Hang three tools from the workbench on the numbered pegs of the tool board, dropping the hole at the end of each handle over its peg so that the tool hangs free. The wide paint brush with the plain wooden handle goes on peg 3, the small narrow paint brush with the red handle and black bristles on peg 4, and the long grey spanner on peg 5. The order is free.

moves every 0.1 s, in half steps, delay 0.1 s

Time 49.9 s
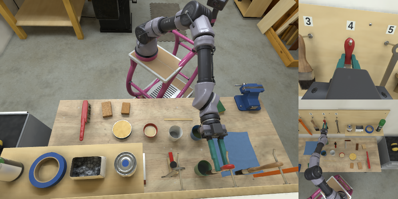C559 R565635265505502400400500495020e557606422

R500498503500500500540
R500498503500500500536
hold
hold
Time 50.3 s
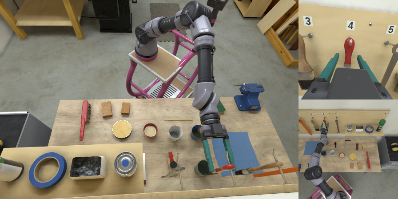C559 R565635265505502400400500495060e557606422

hold
hold
hold
R499496508
R499496518503500500500
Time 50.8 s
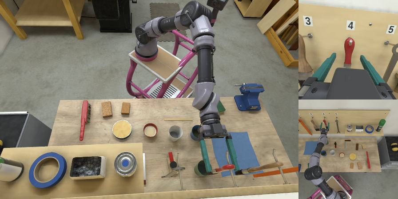C559 R565635265505502400400500495080e557605422

R498498535506500501500
R497498554508500501500
R496500572513500500500
R493500587516500500500
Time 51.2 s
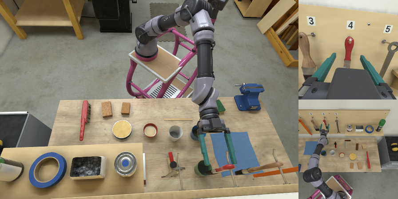C559 R565636274505507400400500495080e556597431

R492500599517500502500
R493502600520500502500
R494502592518500501500
R494502579516500500500
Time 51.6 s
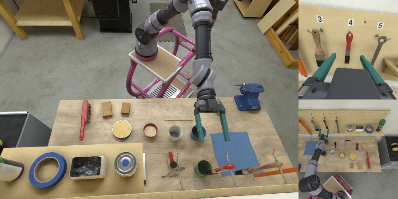C559 R564636294506520402400500494080e551585448

R496500562511502501500
R499500540508502501500
R500500523506500501500
hold
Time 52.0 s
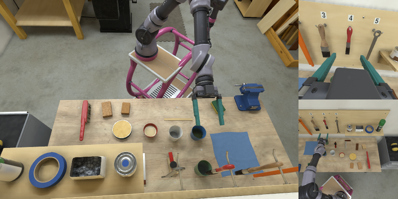C559 R563637305505527404400500495080e550582456

hold
hold
hold
hold
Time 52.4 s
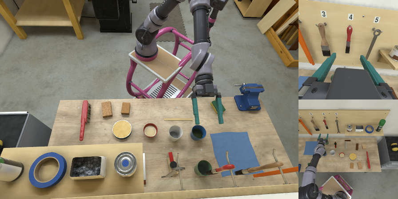C559 R563637306505528404400500495080e550582456

R501496502
hold
hold
R501498502
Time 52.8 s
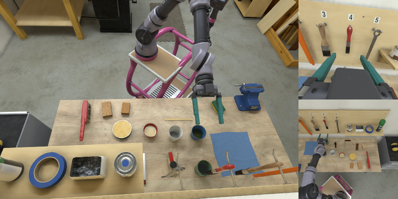C559 R563637305505528404400500495080e550582456

hold
hold
hold
hold
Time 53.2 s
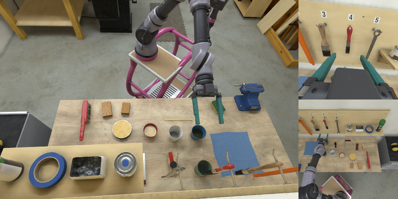C559 R563637305505528404400500495080e550582456

done
